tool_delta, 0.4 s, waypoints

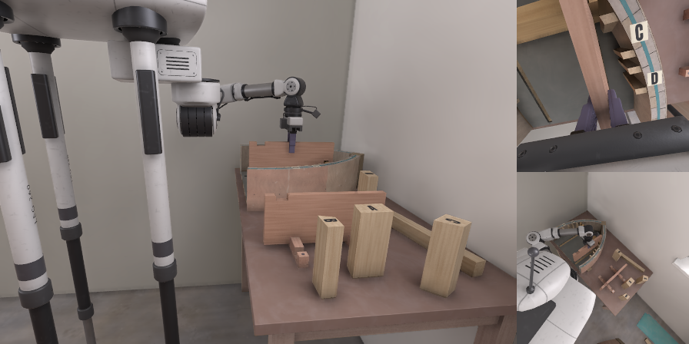R 126 190 1009, -1 100 0, 11 0 -99, 18. Base. Camera 386, 1 27 96, 100 -2 0

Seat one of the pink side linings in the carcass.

R500500522500499500482 B500500500
